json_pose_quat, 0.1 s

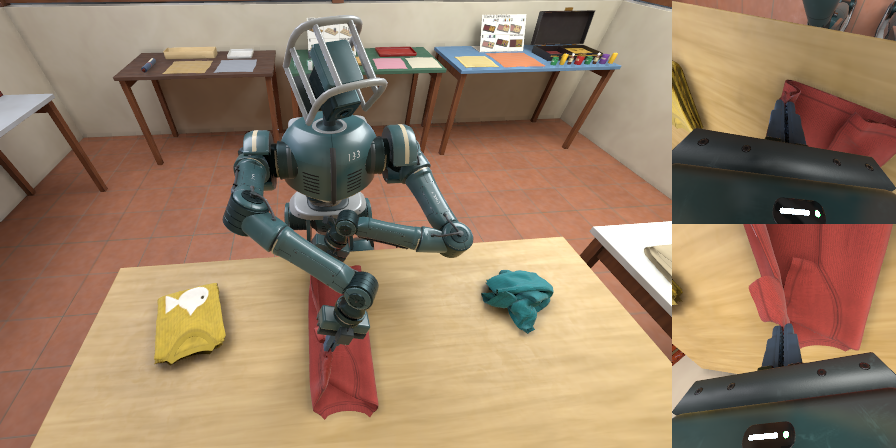R 543 -48 104, 10 -33 -94, 5 94 -33, 3. L 256 -64 50, 0 -44 -90, 3 90 -44, 2. Base. Camera 878 -72 842, -71 8 -70, 10 99 1
{"right": {"position": [0.543, -0.048, 0.104], "rotation": [0.054, 0.017, 0.984, -0.168], "gripper": 0.003}, "left": {"position": [0.256, -0.064, 0.050], "rotation": [0.002, 0.015, 0.974, -0.228], "gripper": 0.002}, "base": [0.000, 0.000, 0.000]}

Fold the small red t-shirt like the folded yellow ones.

{"right": {"position": [0.544, -0.022, 0.091], "rotation": [0.059, 0.016, 0.980, -0.191], "gripper": 0.000}, "left": {"position": [0.256, -0.055, 0.046], "rotation": [0.003, 0.015, 0.966, -0.258], "gripper": 0.000}}
